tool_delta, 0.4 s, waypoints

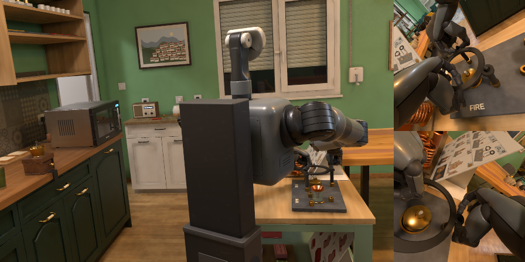R 604 583 1686, 0 100 -2, 48 2 88, 10, tips 17 27 108, 25 62 109, 6 45 64, -14 43 56. L 468 583 1724, 1 100 -2, -100 1 -8, 1, tips 17 -33 108, 25 -56 109, 6 -45 64, -14 -43 56. Base. Camera 1464, -2 20 98, 100 8 0

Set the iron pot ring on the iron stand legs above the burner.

R500500499500500500502t500499500i500501500m500500500r500500500 L499501499500500500502t500501500i500499500m500500500r500500500 B500500500
